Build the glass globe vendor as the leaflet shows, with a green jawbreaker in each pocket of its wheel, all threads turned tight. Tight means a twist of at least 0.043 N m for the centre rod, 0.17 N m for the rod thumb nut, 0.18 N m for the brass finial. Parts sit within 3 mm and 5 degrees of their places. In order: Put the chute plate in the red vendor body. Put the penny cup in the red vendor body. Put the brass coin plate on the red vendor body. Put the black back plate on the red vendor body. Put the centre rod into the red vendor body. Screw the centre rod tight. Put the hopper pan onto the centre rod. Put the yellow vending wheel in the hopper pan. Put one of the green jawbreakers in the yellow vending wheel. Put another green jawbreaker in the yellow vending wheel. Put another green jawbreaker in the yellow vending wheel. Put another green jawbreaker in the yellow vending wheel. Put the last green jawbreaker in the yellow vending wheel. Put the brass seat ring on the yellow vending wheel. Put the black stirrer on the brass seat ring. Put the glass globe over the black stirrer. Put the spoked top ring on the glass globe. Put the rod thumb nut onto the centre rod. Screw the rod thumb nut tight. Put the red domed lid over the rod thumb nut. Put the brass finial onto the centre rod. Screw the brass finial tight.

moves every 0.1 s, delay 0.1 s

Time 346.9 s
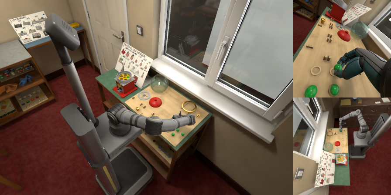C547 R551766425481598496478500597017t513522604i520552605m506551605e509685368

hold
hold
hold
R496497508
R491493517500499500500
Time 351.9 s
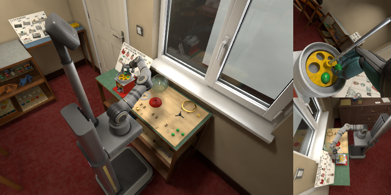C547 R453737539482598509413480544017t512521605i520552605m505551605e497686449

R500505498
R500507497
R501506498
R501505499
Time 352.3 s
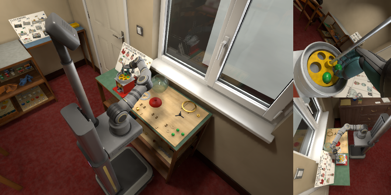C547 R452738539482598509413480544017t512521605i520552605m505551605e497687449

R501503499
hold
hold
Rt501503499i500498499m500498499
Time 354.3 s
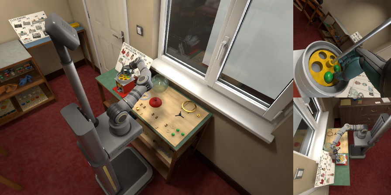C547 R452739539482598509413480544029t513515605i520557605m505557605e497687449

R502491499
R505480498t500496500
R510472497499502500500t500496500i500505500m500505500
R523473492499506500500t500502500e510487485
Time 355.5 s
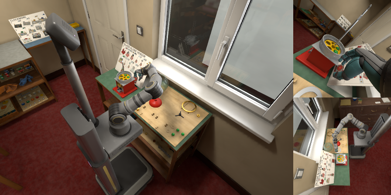C547 R487735511482598508448484584034t512516605i520562605m505562605e511671415

R551514431494526502500
R550514431494525502500
R549514430494524502500
R547514430494523502500
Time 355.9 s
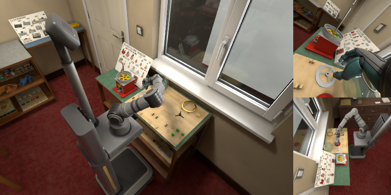C547 R501739491482598508470487595033t512516605i520562605m505562605e508665394

R546514430495522502500
R545515429495521502500
R544516429495520502500
R543518428495519502500
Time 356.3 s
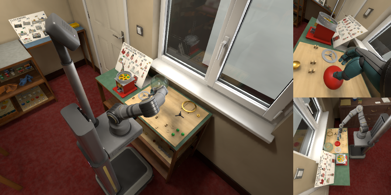C547 R515744469482598507494492599033t512516605i520562605m505562605e501663377

R541519427495518501500
R539520427496517501500e478508462
R538521426496516501500
R538521427497514501500
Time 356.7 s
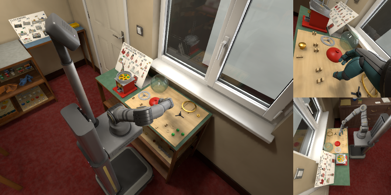C547 R528750446481598507513496599033t512516605i520562605m505562605e494665364

R539521427497511501500
R540520428497509501500
R541519429497507501500
R540518435498506501500
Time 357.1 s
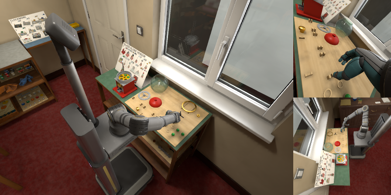C547 R540756423481598506525498597033t512516605i520562605m505562605e490671356

R536518443
R527516459499503500500
R517514474
R508509487
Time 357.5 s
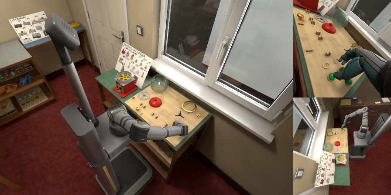C547 R550761407481598506528499596033t512516605i520562605m505562605e491677353

hold
R501502499
hold
hold
hold
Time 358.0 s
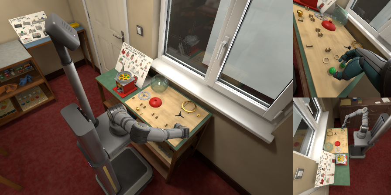C547 R550763406481598506529500596033t512516605i520562605m505562605e492678353

hold
hold
hold
R500500502
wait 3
R500503501
R500508502
R499516503
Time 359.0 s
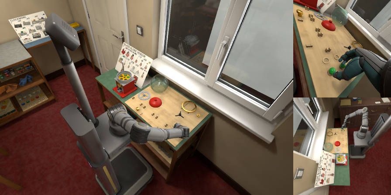C547 R550764406481598506529500596033t512516605i520562605m505562605e492679353

R498522503499500500500
R498523502
R498521502
R499515502
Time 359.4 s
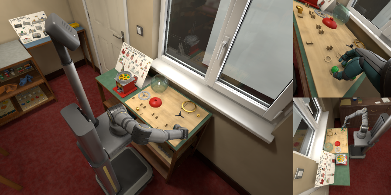C547 R550770407481598505529500596033t512516605i520562605m505562605e494682353

hold
R500504500
hold
hold
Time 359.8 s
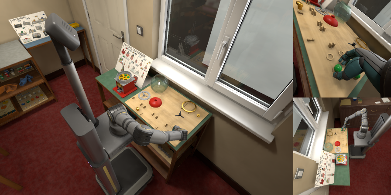C547 R549773407481598505529500596033t512516605i520562605m505562605e495683353

Rt500505500i500497500m500497500
R500500501t500507500i500495500m500495500
Rm500495500
Rt500506500i500495500m500494500
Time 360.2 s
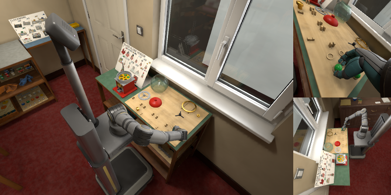C547 R549773407481598505529500596024t513521605i520558605m505558606e495683353

Rt500501499i500495500m500494500
Ri500495500m500494500
Ri500495500m500497500
Ri500495500m500500499
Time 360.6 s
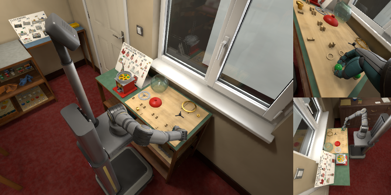C547 R549773407481598505529500596019t512521605i521553606m505553606e495683353

Ri499499500m500498499
Rt501506499i499499499m500496499
Rt501509499i499497499m500495499
Rt501507499i499497499m500497499
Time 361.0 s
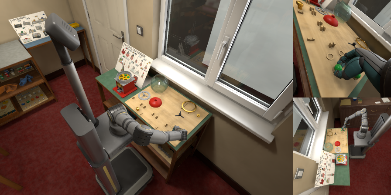C547 R549773407481598505529500596018t513521604i520552605m505552606e495683353

Rt500507499m500497499
R500497500
R500494500m500496499
R500487500m500496498
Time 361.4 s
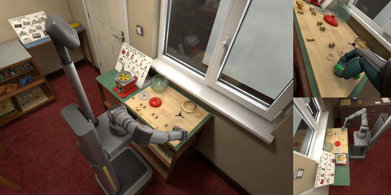C547 R549772407481598505529500596017t513522605i520552605m505552606e495683353

R500483501
R500482501t500507498
R500485501i500497499
R500490501
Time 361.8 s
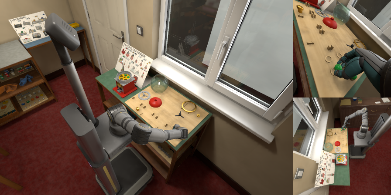C547 R549767407481598505529500596017t513522604i520552605m505551605e493680353

hold
Rt500508498
hold
hold
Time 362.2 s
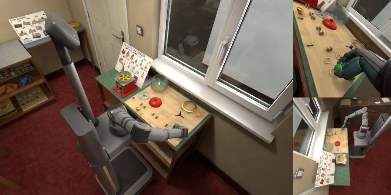C547 R549766407481598505529500596017t512522604i520552605m505551605e493679353

R501497509
R500494520i499496499m500495498
R500489540500501500500
R499485558e515488520
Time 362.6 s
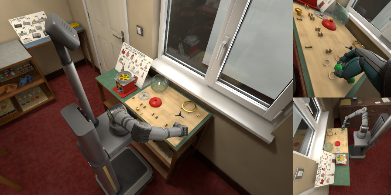C547 R549764414481598505529501596017t512522604i520552605m505551605e494677355

R497481572500501499500
R496479579499501499500
R494478583499502498500
R492477584499502498500
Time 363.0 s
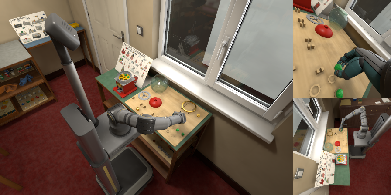C547 R549758436482598504530501595017t512522604i520551605m505551605e501672366

R488476584499503497500
R485474582499503497500
R481471580499504497500
R477467578499505496500
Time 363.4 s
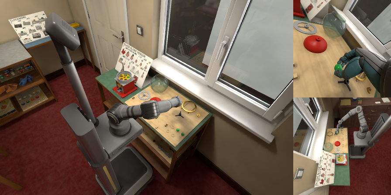C547 R544749465485599503534502594017t512522604i520551605m505551605e504663383

R472463574499506495500
R467459570498506495500
R463455566498507495500
R460452563498507494500
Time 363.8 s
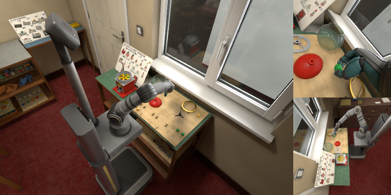C547 R535739484489599501539503592017t512522604i520551605m505551605e497652402

R457449559498507494500
R455448557498507494500
R452448554497507494500
R450448553497507494500
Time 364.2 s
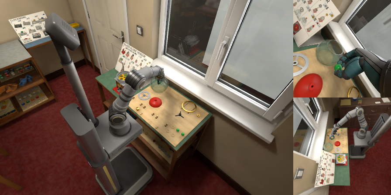C547 R522723503496600498547504588017t512522604i520551605m505551605e482644415

R447450552497508494500
R445452550497508494500e481502525
R442455549497508494500
R439459547497508494500
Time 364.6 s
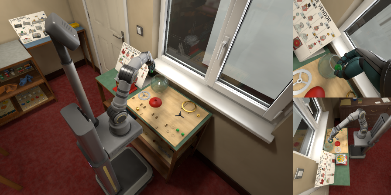C547 R505708519502600494554504584017t512522604i520551605m505551605e474644423

R435464545498508493500
R431470543497508493500
R427479540497509493500
R424488536497508494500
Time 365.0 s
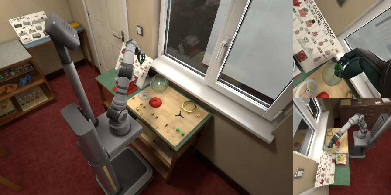C547 R484697533508599490561503579017t512522604i520551605m505551605e469650437

R423501529497508494500
R424512522497507494500
R429526514498507494500
R436537506498506495500
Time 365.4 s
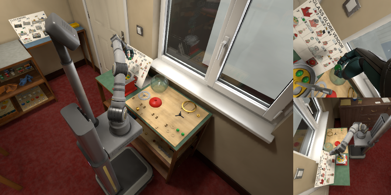C547 R460700542513598486568502573017t512522604i520551605m505551605e457661451

R448548496498505496500
R459556489499504497500
R473562484499503498500
R483564483499502498500e498504503
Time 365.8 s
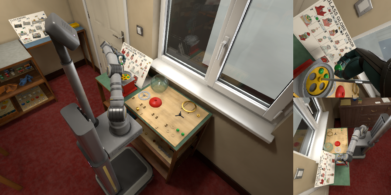C547 R445716540516597483572500570017t512522604i520551605m505551605e450665454

R492559487
R497551491
R500537496
R501524498
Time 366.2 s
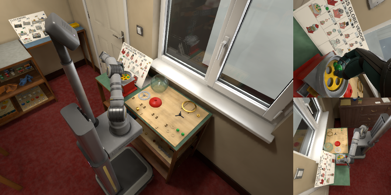C547 R443734537518597482572499569017t512522604i520551605m505551605e450667456

hold
R501505499
hold
hold
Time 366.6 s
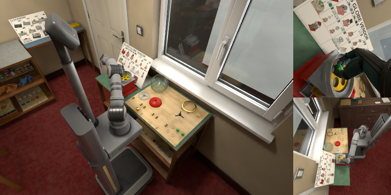C547 R443737537517597482572500569017t512522604i520551605m505551605e450668456

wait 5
R501499499
hold
hold
R501500499
R501502498
R501504498
R501506498
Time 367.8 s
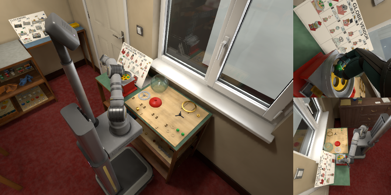C547 R443737536517597482572500569017t512522604i520551605m505551605e450668456

R501506499
R501505500
R501503500
hold
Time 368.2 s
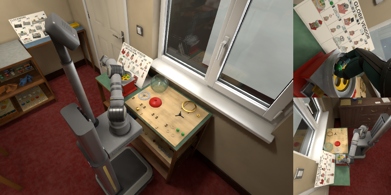C547 R443739536517597482572500569017t512522604i520551605m505551605e450668457

hold
hold
Rt500506499i500498499m499496499
Rt500502500i500499500m500499500
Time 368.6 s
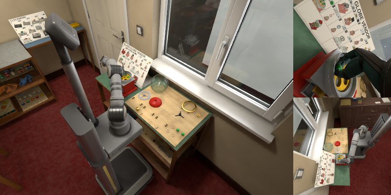C547 R443740536517597482572500569017t512522604i520551605m505551605e450668457

Rt500499500i500501500m500501500
Rt500499500i500501500
Rt500498500i500502500m500502500
Rt500498500i500503500m500503500
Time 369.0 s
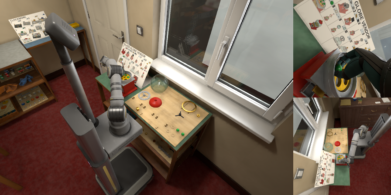C547 R443740536517597482572500569021t512520605i520553605m505553606e450668457

Rt500497500i500504500m500504500
Rt500498500i500505500m500505500
Rt501501500
hold
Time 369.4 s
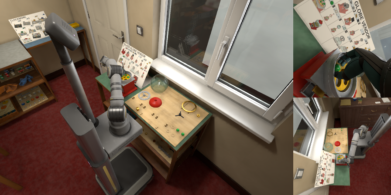C547 R443740536517597482572500569028t512518605i520558605m505558606e450668457

hold
Rt500501500
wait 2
R501494499
R501488499
R501474501
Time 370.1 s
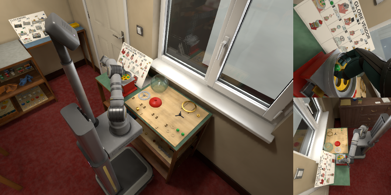C547 R443738536517597482572500569027t513519605i520559605m505559606e450668456

R502461504t500498500i500502500m500503500
R506447509500500501500t500497500i500503500
R510438514
R519433516501500501500
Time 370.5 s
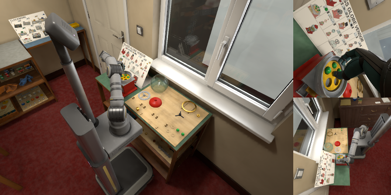C547 R444724539517597482572500569032t513517605i520561605m505561606e450666455

R527435514502500502500
R538442507
R549451500503500502500
R559463492503500503500
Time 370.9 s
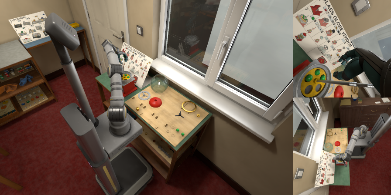C547 R455705542515598484572500569032t513517605i520562606m505562606e453664454

R568473484504500503500
R575485477504501504500e538468465
R579496472504501504500e537470460
R580505468504500504500
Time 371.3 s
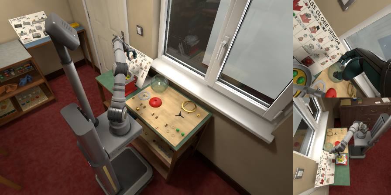C547 R477699536511599488573500569032t513517605i520562606m505562606e464654444

R579512465504500504500
R578517462504500504500
R577521459504501504500
R575524457505500505500
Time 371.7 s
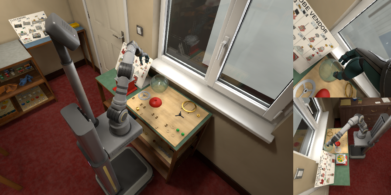C547 R501704525507600493572500569032t513517605i520562605m505562606e471647431

R573526455505500505500
R570528452505500505500
R568528449505501505500
R565528446506501505500
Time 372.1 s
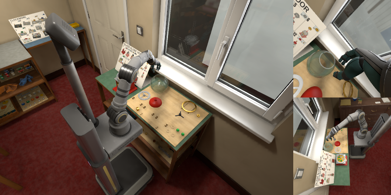C547 R523713511501600498572500569032t513517605i520562605m505562606e476644422

R562528443506501505500
R557527438506500505500
R553526434506500505500e524503465
R546525429506500505500e524504458
